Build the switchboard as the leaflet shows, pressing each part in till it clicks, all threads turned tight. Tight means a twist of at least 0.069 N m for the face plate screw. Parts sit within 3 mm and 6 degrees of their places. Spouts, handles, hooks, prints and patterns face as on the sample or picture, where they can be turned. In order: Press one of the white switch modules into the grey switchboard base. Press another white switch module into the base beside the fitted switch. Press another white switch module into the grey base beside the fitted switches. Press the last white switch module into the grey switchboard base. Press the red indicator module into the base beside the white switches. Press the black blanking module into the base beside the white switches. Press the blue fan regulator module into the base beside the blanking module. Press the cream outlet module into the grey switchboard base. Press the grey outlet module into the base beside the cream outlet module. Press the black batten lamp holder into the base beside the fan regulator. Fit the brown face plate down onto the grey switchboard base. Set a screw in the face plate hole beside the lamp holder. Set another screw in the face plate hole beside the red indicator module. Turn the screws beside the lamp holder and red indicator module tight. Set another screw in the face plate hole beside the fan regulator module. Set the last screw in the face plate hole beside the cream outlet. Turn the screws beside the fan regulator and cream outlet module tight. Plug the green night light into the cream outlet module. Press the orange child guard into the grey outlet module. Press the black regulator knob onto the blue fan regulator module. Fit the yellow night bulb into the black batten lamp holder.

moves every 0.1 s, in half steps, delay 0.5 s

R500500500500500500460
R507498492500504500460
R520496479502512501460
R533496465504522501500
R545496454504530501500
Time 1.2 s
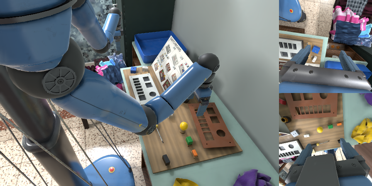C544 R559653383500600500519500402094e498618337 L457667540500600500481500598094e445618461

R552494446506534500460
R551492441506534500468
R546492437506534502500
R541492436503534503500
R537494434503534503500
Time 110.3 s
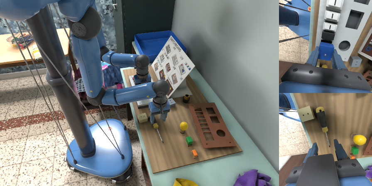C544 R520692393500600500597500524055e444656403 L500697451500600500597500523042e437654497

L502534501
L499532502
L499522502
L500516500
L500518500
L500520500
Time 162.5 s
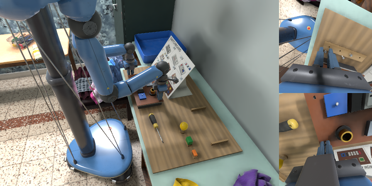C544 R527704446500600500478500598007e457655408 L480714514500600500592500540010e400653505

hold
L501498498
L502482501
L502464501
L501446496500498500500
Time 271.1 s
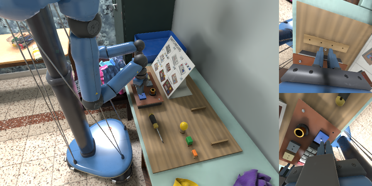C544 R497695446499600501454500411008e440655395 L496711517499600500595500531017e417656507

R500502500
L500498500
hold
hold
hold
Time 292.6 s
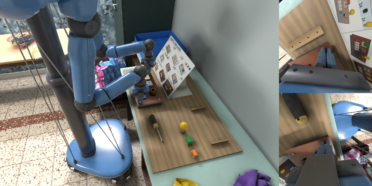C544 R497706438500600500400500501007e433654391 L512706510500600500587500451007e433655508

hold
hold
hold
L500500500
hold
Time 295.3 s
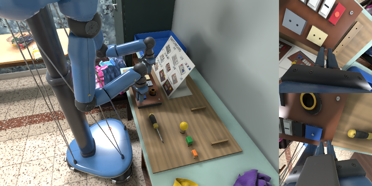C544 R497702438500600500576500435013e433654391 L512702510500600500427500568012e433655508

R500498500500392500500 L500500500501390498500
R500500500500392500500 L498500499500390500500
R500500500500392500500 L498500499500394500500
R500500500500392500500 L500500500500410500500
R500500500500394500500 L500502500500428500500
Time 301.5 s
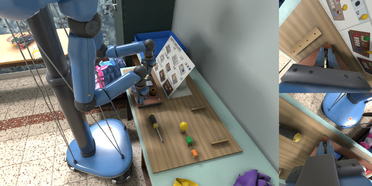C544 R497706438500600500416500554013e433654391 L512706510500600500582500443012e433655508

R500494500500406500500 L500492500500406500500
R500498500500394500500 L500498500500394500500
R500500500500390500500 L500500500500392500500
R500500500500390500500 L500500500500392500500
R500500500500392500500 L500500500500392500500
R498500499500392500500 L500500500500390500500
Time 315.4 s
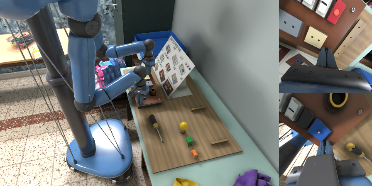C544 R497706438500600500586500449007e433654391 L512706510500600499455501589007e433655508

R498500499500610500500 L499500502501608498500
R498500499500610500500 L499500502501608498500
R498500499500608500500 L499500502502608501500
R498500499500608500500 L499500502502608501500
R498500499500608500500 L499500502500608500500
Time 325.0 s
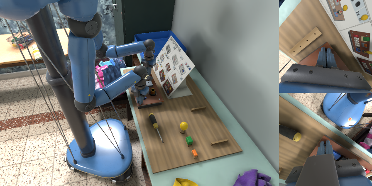C544 R497706438500600500415500553007e433654391 L512706510500600500582500443007e433655508

hold
R500492500500492500500 L500492500500492500500
R500478500500476500500 L500478500500476500500
R500474500500448500500 L502476501500448500500
R500486500500416500500 L500486500500418500500
R498498499500398500500 L500496500500398500500
R500500500500394500500 L500500500500392500500
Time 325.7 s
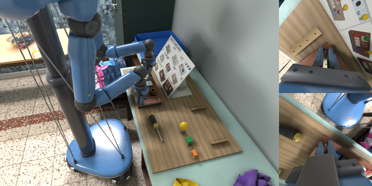C544 R497706438500600500416500554017e433654391 L512706510500600500582500443014e432655508

R500500500500392500500 L500500500500392500500
R500500500500390500500 L500500500500392500500
R500500500500392500500 L500500500500392500500
R500500500500392500500 L500500500500390500500
R500500500500410500500 L500498500500390500500
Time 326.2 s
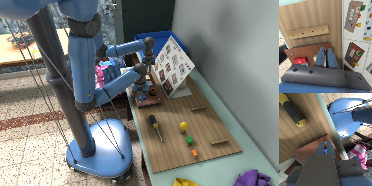C544 R497702438500600500400500496013e433654391 L512702510500600500600500499013e433655508

R498498499500442500500 L500498500500392500500
R498506499500462500500 L500500500500392500500
R500518500500466500500 L500500500500392500500
R500522500500472500500 L500500500500392500500
R500514500 L500500500500392500500
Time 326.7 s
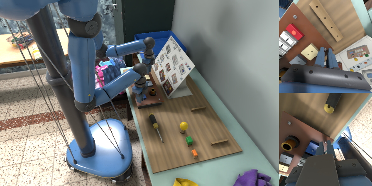C544 R497702438500600500453500412013e433654391 L512702510500600500551500586013e433655508

R500506500 L498500499498406499500
R500502500500500500500 L498500499498432499500
L500506500500456500500
L500518500500472500500
L500520500500484500500
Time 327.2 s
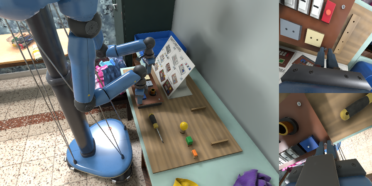C544 R497705438500600500493500400013e432654391 L512702510500600500451499587013e433655508

L500514500
L500506500
hold
hold
R500500500500500500487 L500500500500500500487
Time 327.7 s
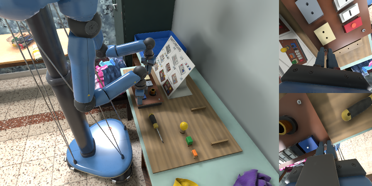C544 R497706438500600500494500400013e432654391 L512704510500600500410500544013e433655508

hold
hold
hold
hold
hold
R500500500498526499500 L500500500500524500500
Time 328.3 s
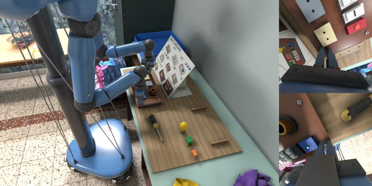C544 R497706438500600500494500400013e432654391 L512706510500600500409500542012e433655508

R500500500498570499500 L500500500500568500500
R500500500500598500500 L500500500500600500500
R500500500502608501500 L500500500500608500500
R500500500500610500500 L498500499500610500500
R498500499500608500500 L498500499500610500500
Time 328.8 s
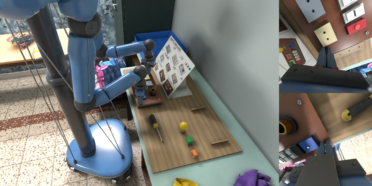C544 R497706438500600500491500400007e432654391 L512706510500600500410500544007e433655508

R498500499500610500500 L499500502500610500500
R501500498500610500500 L499500502500610500500
R498500499500608500500 L499500502500608500500
R500500500500608500500 L499500502500608500500
R500500500500582500500 L500500500501610498500
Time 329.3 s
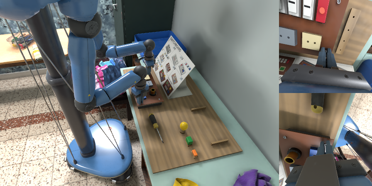C544 R497706438500600500414500449008e433654391 L512706510500600500484500599007e433655508

R500500500500538500500 L502500501501610498500
R500500500500510500500 L500500500500610500500
L500500500500610500500
L500500500500608500500
L500500500500604500500
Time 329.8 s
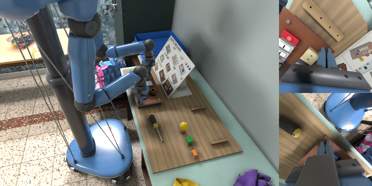C544 R497706438500600500413500550007e433654391 L512706510500600500583500556008e432655508

L500500500500580500500
L498500499500538500500
hold
hold
R500500500500506500500 L498500499500506500500
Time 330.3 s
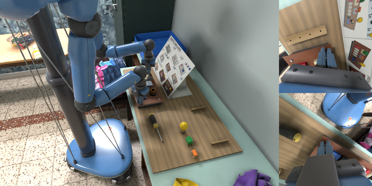C544 R497706438500600500416500554007e433654391 L512706510500600500594500466007e433655508

R500500500500510500500 L498500499500510500500
R500500500500508500500 L498500499500508500500
hold
hold
R500500500500506500500 L498500499500506500500
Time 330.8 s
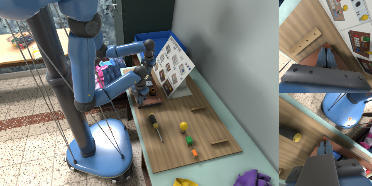C544 R497706438500600500416500554007e433654391 L512706510500600500582500442007e433655508

R500500500500512500500 L498500499500510500500
L498500499499508502500
hold
hold
R500500500500502500510 L498500499500500500510
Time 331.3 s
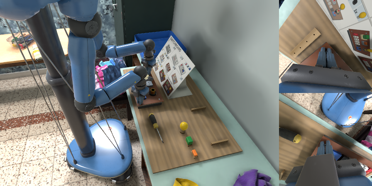C544 R497706438500600500419500558007e433654391 L512706510500600500579500438007e432655508

R500500500500500500506 L498500499500500500506
hold
hold
hold
hold
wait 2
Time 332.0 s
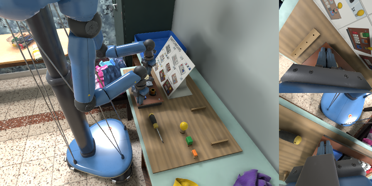C544 R497706438500600500422500562007e433654391 L512706510500600500576500435007e432655508

L502484501
L499464504
L485450518500492500500
L470448539500482500500
L458460557500472500500
L447474569502466501500
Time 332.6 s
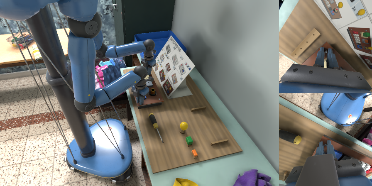C544 R497706438500600500421500562013e433654391 L512706510500600500576500435013e432655508

L444484574502466501500
L445490576499466502500
L443492576499466502500
L443492576502464501500
L445494575502464501500
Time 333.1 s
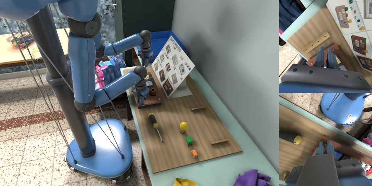C544 R497706438500600500421500562013e433654391 L505694520501600500585499448013e429656508

L449496571502468501500
L455502559502474501500
L466508544501480503500
L483510526501488503500
L494508511
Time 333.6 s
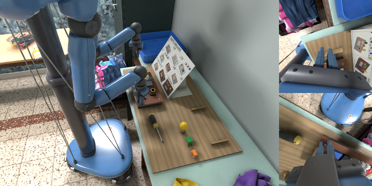C544 R497706438500600500421500562013e433654391 L489691541500600500598500479013e421656507

hold
L500502500500500500500
L500500500
hold
R500498500 L500498500
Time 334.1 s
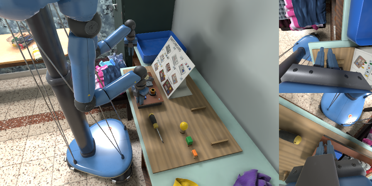C544 R497706438500600500421500562013e433654391 L480692553500600500600500498013e420656506

R500490500e498490499 L500490500e498490499
R500474500e498474499 L500474500e498474499
R500460500e500462500 L500460500e500462500
R498450499e500458500 L500450500e502458501
R500450500e500458500 L500450500e502458501
R500456500e500458500 L500456500e500458500
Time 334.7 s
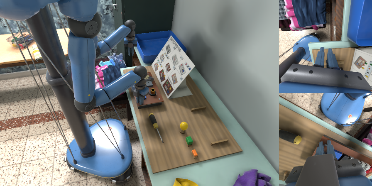C544 R497706438500600500421500562013e433654391 L480692553500600500600500498013e420656506

R500458500e500458500 L500458500e498458499
R500464500e499458497 L500464500e499458497
R500478500e499464497 L500478500e497464497
hold
hold
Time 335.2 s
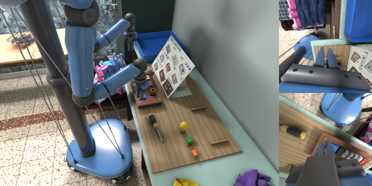C544 R497693438500600500421500562013e433644391 L480680553500600500600500498013e420646506

hold
hold
L500498500
R506500494500498500526
R519502481500494500500
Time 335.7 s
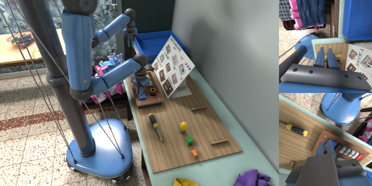C544 R497687438500600500421500562013e433634391 L480674553500600500600500498013e420636505

R535504463500486500500
R554504446501478498500
R566506436499474497500
R573508427498472499500
R577508422498470499500
R577508422498468499500
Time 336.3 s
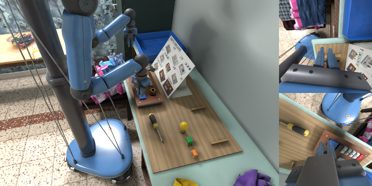C544 R499688436500600500420500560013e433635392 L480674553500600500600500498013e420637506

R577508422498468499500
R579508423498468499500
R579508423500470500500
R577508422500470500500
R579506423498468499500
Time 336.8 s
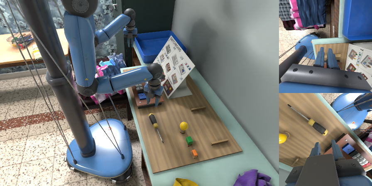C544 R517690418500600500408500539039e439636401 L480674553500600500600500498013e420637506

R579506423498468499500
R576512424498470499500
R573520425499472497500
R563526437499474497500
R544536458498482499500
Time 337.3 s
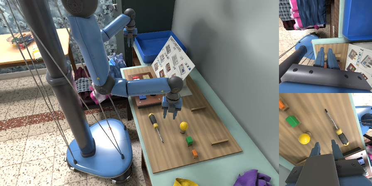C544 R538692397500600501400500510039e458636402 L480674553500600500600500498013e420637506

R524536479498490499500
R509522492
R503508499
hold
R499500502
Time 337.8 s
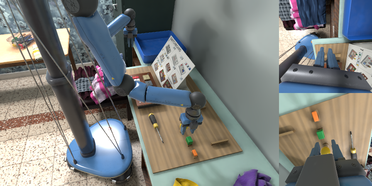C544 R558697376500600500402500482039e480631395 L480674553500600500600500498013e420637506

hold
R500500500
R500504500
R499516502502500501500
R501526503
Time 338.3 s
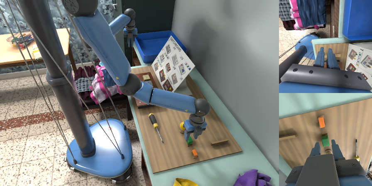C544 R561703373500600499403500477039e485628393 L480674553500600500600500498013e420637506

R501532503
R500528500
R500518500
R500508500
hold
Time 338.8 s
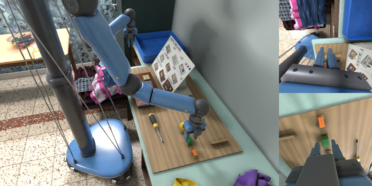C544 R561705373500600500403500477039e486628393 L480674553500600500600500498013e420637506

R500500500
R500500500500500500461
hold
hold
hold
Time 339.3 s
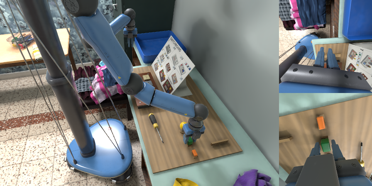C544 R561711374500600500403500477039e488627392 L480674553500600500600500498013e420637506

hold
hold
R500500500
hold
hold
R498480499
